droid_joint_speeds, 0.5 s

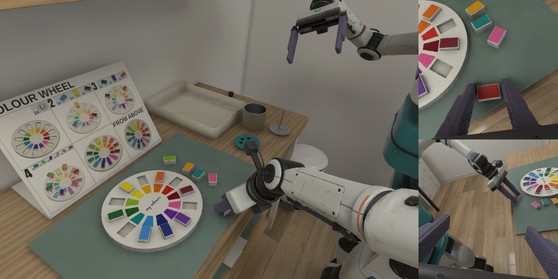R joints 61 36 -37 100 -63 89 -16, 400 -38 340, -27 81 -52, 90 2 -43, 128. L joints 68 91 -104 123 -131 29 33, 411 361 35, 52 -19 -83, -34 -94 1, 45. Torso joints 392. Base. Camera 193 780 576, 46 -67 -58, -81 -59 4

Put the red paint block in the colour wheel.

[0.00, 0.00, 0.00, 0.00, 0.00, 0.00, 0.00, 0.00, 0.01, 0.02, 0.02, 0.02, 0.04, 0.02, -0.03, 1.00, 0.000, 0.000, 0.000, 0.000]
